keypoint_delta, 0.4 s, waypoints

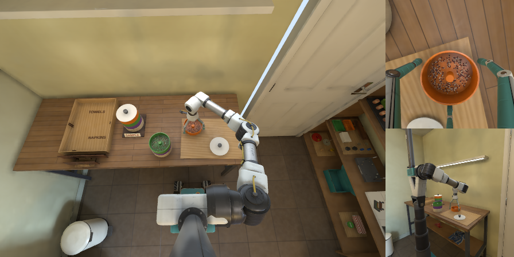R -3 1124 533, 0 100 0, 73 0 68, 162, tips 0 -87 199, 76 44 200, -76 44 199. Base. Camera 1166, 0 91 41, 100 0 0

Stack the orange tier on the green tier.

R501500500510499511486501489t500511500i493496500m507496500
